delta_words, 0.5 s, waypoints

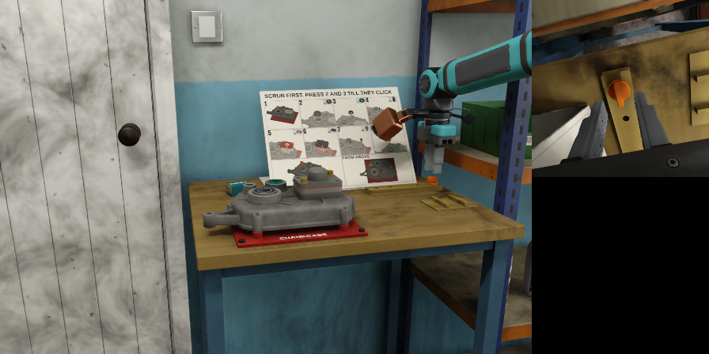R 447 299 1213, -1 100 0, 20 0 -98, 30. Camera 360, 0 25 97, 100 2 0

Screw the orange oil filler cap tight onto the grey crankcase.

R right 2 down 27 away 2 cw 1
